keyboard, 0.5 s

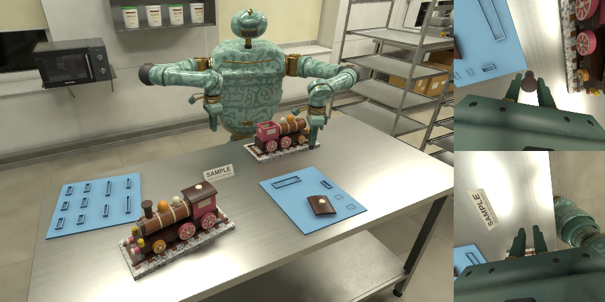R -67 569 1137, 0 100 0, -41 0 91, 16. L 340 586 1042, 0 100 -2, 9 2 100, 31. Base. Camera 719, -1 52 85, 100 1 0

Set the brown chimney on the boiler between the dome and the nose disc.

L> a11 r46 w111 x4
